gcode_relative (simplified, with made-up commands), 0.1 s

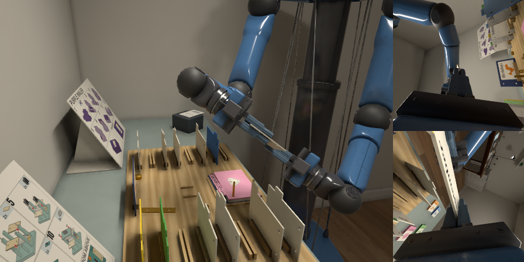R 582 -36 254, -4 87 -48, -52 40 76, 7. L 468 -48 183, -10 -91 40, 52 -39 -76, 2. Base. Camera 1171 103 489, -82 -45 -36, -49 87 1

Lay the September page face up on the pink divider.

T1 G91 G1 X0.0 Y0.0 Z0.0 A0.0 B0.0 C0.0 S27.8
T2 G91 G1 X0.0 Y0.0 Z0.0 A0.0 B0.0 C0.0 S0.1
